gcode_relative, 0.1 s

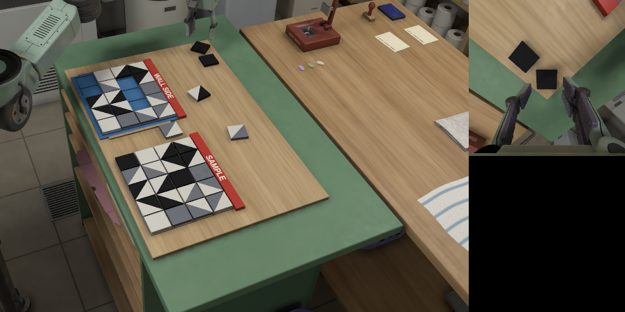R 848 250 78, 0 0 -100, -67 74 0, 56. Base. Camera 179 -1138 1081, 37 61 -70, 89 -45 8

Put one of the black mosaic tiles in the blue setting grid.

G91 G1 X-0.1 Y-0.1 Z-8.3
